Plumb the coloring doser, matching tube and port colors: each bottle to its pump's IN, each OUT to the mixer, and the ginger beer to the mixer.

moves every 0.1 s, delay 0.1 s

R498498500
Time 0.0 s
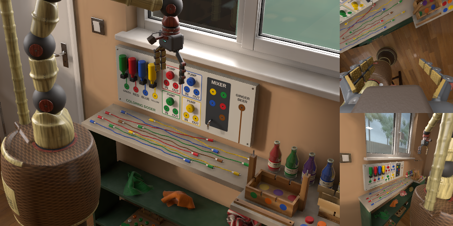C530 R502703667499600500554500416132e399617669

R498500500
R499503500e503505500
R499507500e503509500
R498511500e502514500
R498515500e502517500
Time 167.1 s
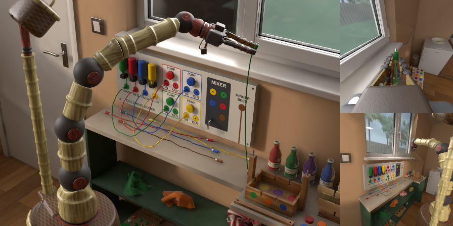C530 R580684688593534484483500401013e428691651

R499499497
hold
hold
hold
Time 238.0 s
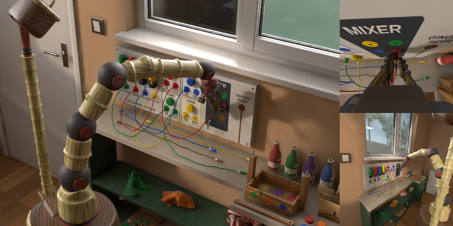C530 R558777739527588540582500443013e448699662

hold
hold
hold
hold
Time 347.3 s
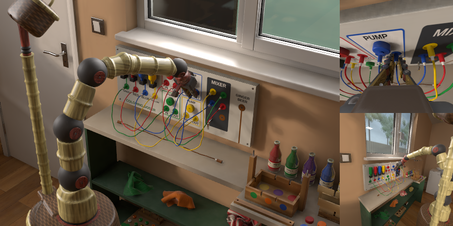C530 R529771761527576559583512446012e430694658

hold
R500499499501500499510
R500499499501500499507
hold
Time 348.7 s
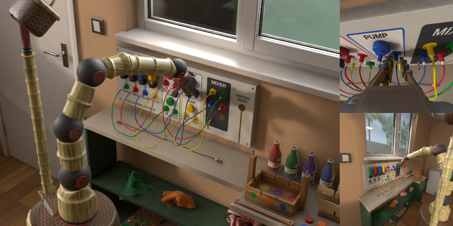C530 R528770759528576559583512446019e428693656

R494476465498505503500
R502475461496508506500
R512478461493511509500
R522483463492513510500
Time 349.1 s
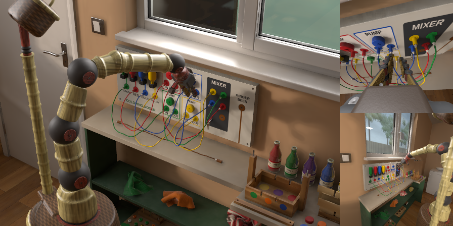C530 R529760744528581552576515436019e423691651

R527489465492514511500
R529494466493514511500
R531497466494515511500
R532502467494515512500
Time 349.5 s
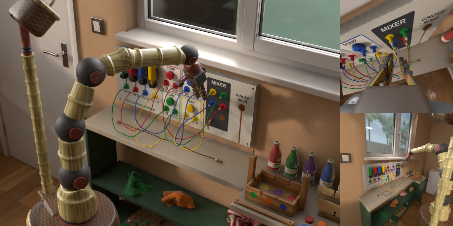C530 R541758730523589538558519421019e433692654

R530506469495514512500
R528513471496514512500
R525518472497514512500
R522524473498514513500
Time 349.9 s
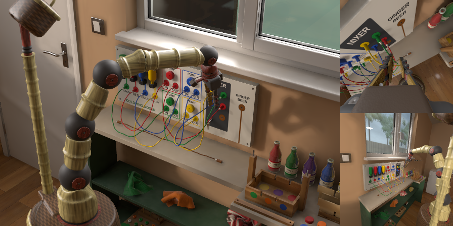C530 R553763718513595529536523410019e448696657

R520529475499514512500
R519532477499514512500
R518532478500514512500
R518533478500514513500
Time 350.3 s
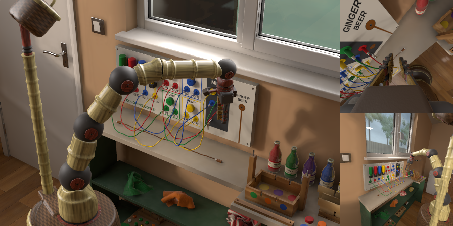C530 R562777708500596526512526404019e462703658

R517533477500513513500
R516533480500513512500
R513533483500514512500
R508533489501514512500
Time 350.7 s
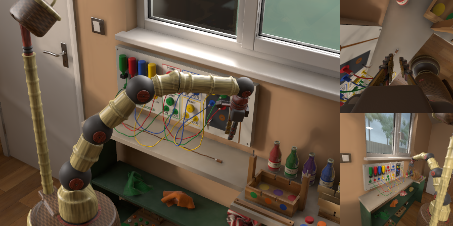C530 R569792699487595528487526404019e476713657

R504534496502513512500
R498535503503513512500
R493535511504514511500
R490533516504513511500
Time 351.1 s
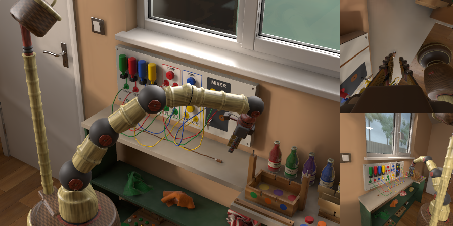C530 R570807700476590536463525411019e485721656

R488531517504512510500
R489527515504510508500
R491518512503508506500
R494509507502505503500
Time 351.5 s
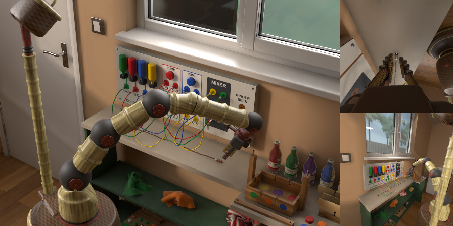C530 R566819706471585544447524419019e488726657

R497503503501502501500
hold
hold
hold
hold
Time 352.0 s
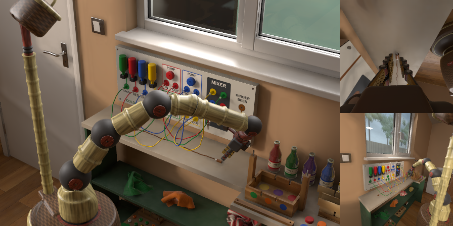C530 R565821707471584545445524420019e488726657

R498498502
hold
hold
hold
R491501505500501500500
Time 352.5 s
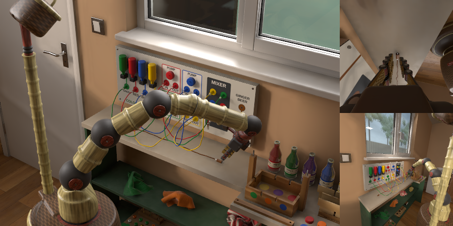C530 R565821708471584545445524420019e488726657

R482504511500502500500
R475506516500502499500
R474506517500502499500
R479508515500502500500
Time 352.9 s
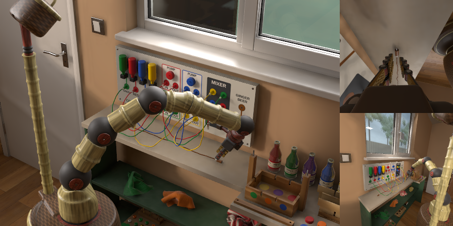C530 R556824714473584546443524422019e482721659

R487510511
R492511508
R495510507
R496505504
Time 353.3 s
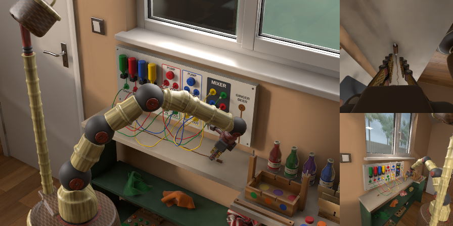C530 R552829718473584546442524422019e481721661

hold
hold
R500498499501500500490
hold
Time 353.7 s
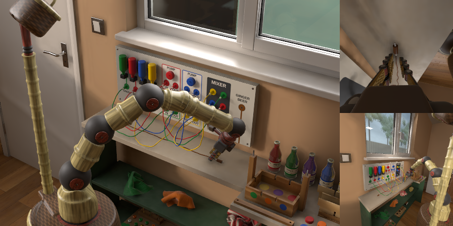C530 R552829718473584547442524422019e481721661

R499499500
hold
hold
hold
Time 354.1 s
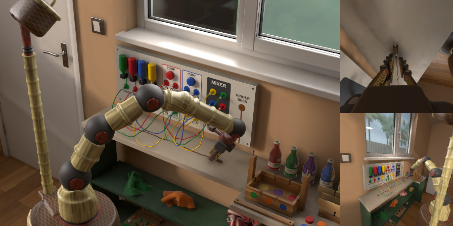C530 R552829718473584547442525422008e481721661

R500498499
R503498497498501499500
R507498494497501499500
R514498490495500498500
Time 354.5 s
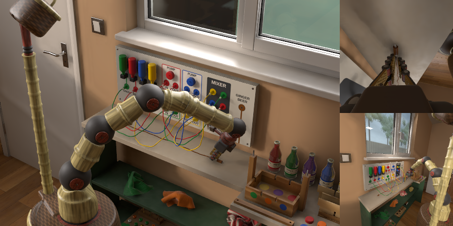C530 R554829717474585545442523422008e482722661

R520500486492500497500
R524500484489501495500
R526499483488501494500
R527498482487501492500
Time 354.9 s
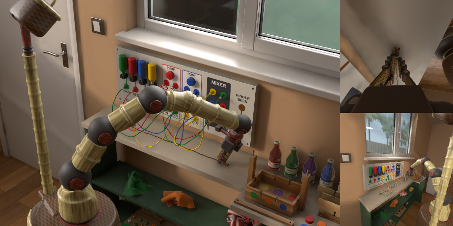C530 R564829710479592533442516420008e485724662

R526500481486501491500
R523499484486501491500
R519499487488501492500
R512499491492500494500
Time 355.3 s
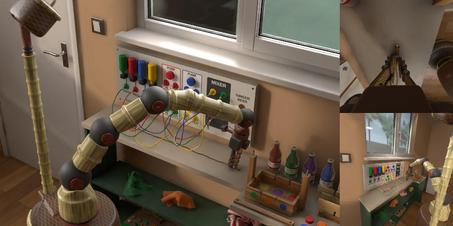C530 R575830703491598515442507418008e486726664

R507499494495500496511
R503498497497500497500
hold
hold
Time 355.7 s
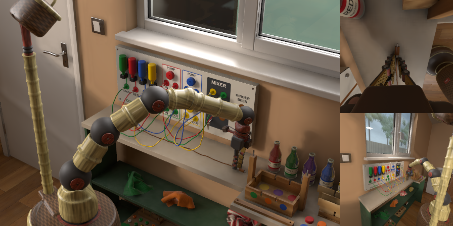C530 R577830702495599510443505418010e486725665

hold
hold
R499497500
R499491500498500499500
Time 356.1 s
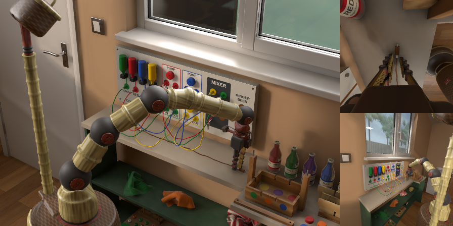C530 R577830702495599510443505418019e486725665

R501483498496500498500
R511479491495500497500
R523480483495500497500
R527487481496500497500
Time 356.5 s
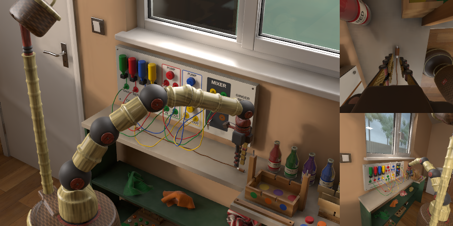C530 R582823698499600503443502418019e486725665

R524493483497500498500
R515496488498500499500
R508497493
R502497497
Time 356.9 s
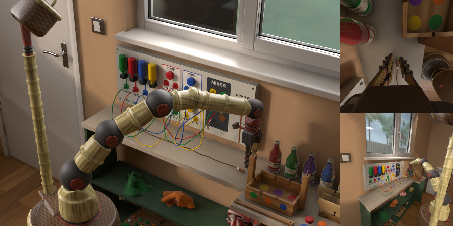C530 R590821693500600500443500418019e491729664

hold
hold
hold
R492502505500502500500
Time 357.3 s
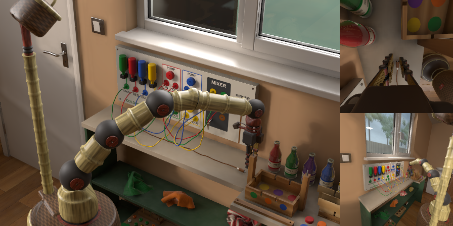C530 R590821693500600500443500418019e491730664

R484505510500503500500
R478508513499503499500
R477509514499503499500
R482511511500503500500
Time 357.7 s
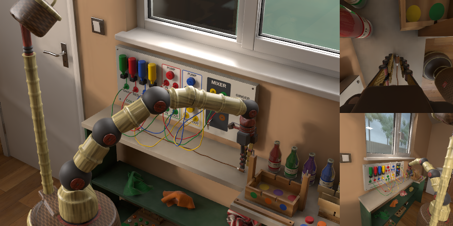C530 R582825698501600499439500420019e486725666

R489513507
R495513503
R498511501500501500500
R498506499
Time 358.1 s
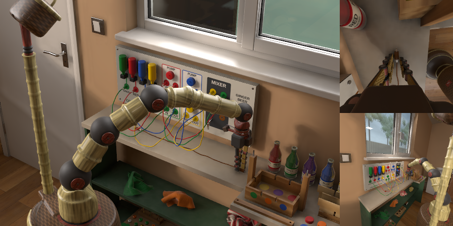C530 R580831700501600499438500422019e485726668

hold
hold
R499501500500500500490
R499501500500500500490
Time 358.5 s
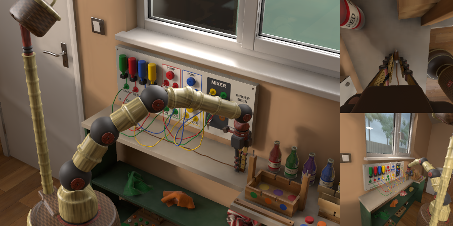C530 R580831699501600499438500422019e485726668

R498501499500500500492
hold
hold
hold
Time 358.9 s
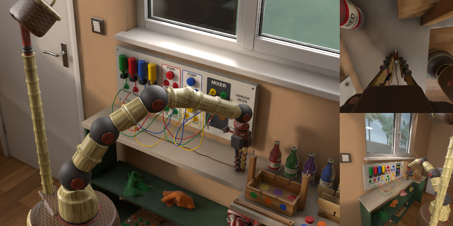C530 R580831699501600499438500422013e485726668

hold
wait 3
R500490500
R500478500500499500500
R502462498500496499500
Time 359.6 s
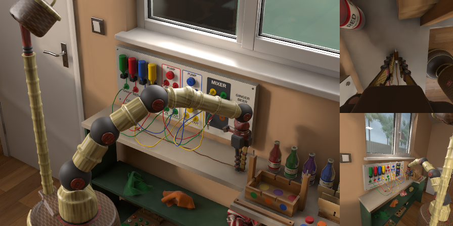C530 R580827699501600499438500422013e485725667

R504452496499493498500
R507447495499491498500
R507447496498490497500
R507446496498491496500
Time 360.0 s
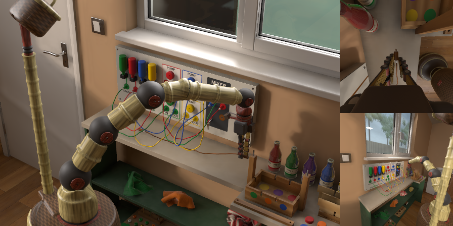C530 R583806698504600498448500414013e481720666

R506445497497492495500
R504444498496493492500
R502445499496493490500
R500444500496494488500
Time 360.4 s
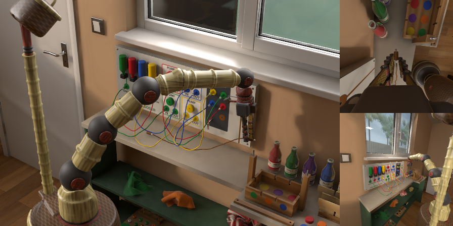C530 R585783697515599494458501409013e475714665

R499444501495496486500
R498444502495496485500
R498444502495496484500
R498445502495497483500
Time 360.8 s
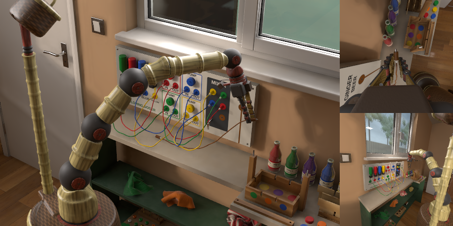C530 R585760697537592489465503406013e463705664

R497444502495497483500
R497444502494497484500
R498444502495497484500
R498445502495496483500
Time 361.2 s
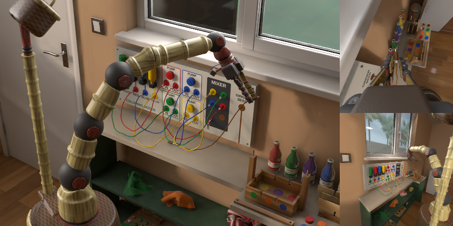C530 R585736699559579485470504405013e451698663

R497444501495496483500
R496444501495497483500
R497444501495497483500
R498445502495497484500
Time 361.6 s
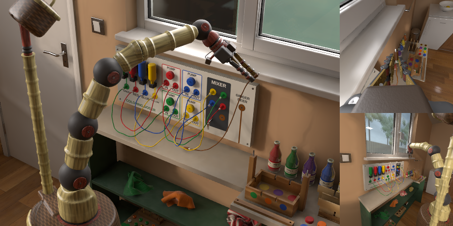C530 R584712700578561483476503403013e442694660

R498445501495497484500
R498448501495497484500
R497453501495497486500
R498463500497497489500
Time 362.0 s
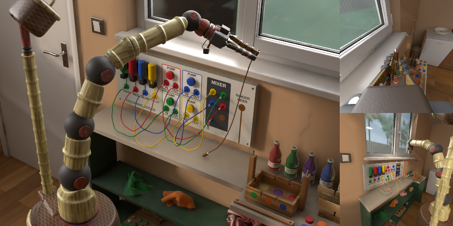C530 R583691701590541483481500402013e436692659

R499474499498498492500
R499486499
hold
R500499499500500499500
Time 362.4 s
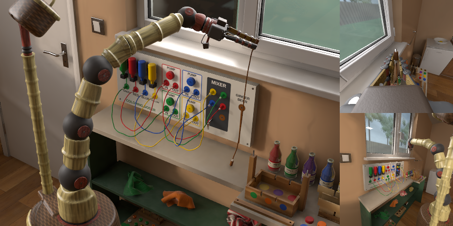C530 R583684701593534484483500401013e435692658

R500499498
hold
hold
hold
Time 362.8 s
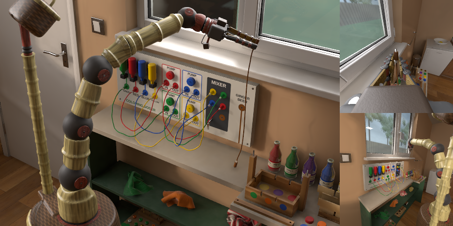C530 R583684701593533484483500401013e435692658

R499499498
R500499497
hold
hold
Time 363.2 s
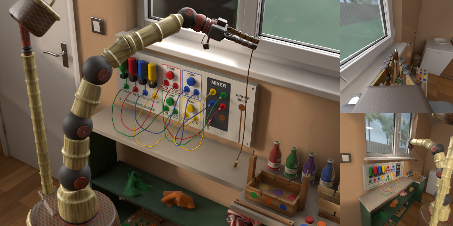C530 R583684701593534484483500401013e435692658

R499499498
hold
hold
hold
